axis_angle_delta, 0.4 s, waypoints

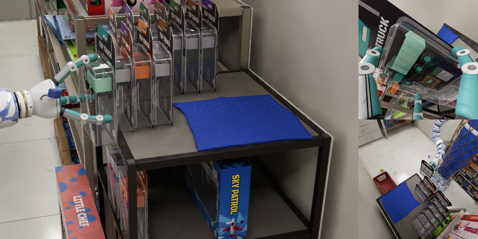R 508 -27 989, 98 22 0, 0 0 -100, 142, tips 0 -80 146, 71 40 146, -74 42 144. Camera 344 -1243 1472, 26 87 -41, 96 -29 1

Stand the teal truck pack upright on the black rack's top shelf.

position: 7.0 -3.9 -0.8; rotation: 0.00 0.01 1.00 3.7; gripper: 13.4; thumb: 0.0 0.3 0.1; index: -1.3 -0.3 0.4; middle: 1.6 -0.4 0.5
